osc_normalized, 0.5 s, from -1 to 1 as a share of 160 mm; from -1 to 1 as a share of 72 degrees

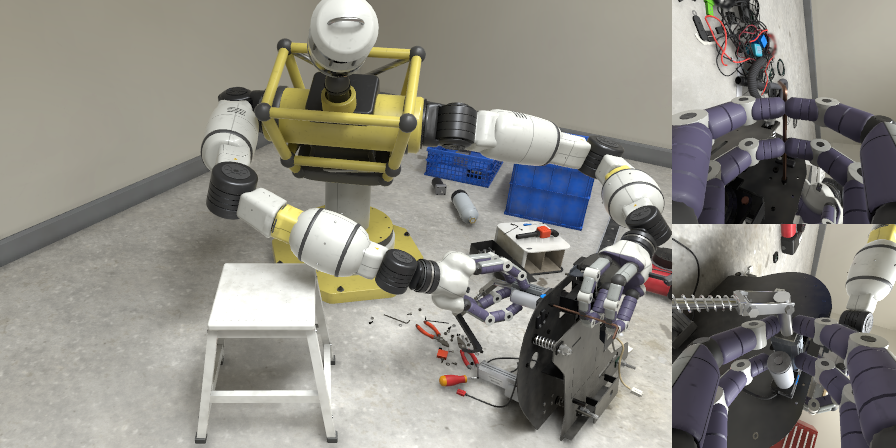R 600 532 347, -36 88 -29, -33 17 93, 12, tips 29 -15 234, 29 22 234, -29 28 234, -29 -32 234. L 744 703 388, 81 -47 -35, 22 -32 92, 0, tips 30 12 210, 29 -10 210, -29 -10 210, -29 12 211. Camera 1892 289 1221, -86 -15 -49, -18 98 2

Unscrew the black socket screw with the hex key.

[0.000, 0.000, 0.000, 0.000, 0.000, 0.000, 1.00, 0.000, 0.000, 0.000, 0.000, 0.000, 0.000, 0.000, 0.000, 0.000, 0.000, 0.000, 0.000, -0.008, 0.009, -0.023, 0.236, 0.351, 0.066, 1.00, 0.000, -0.012, -0.005, 0.000, 0.026, -0.015, 0.000, 0.014, -0.011, 0.000, -0.019, -0.011]
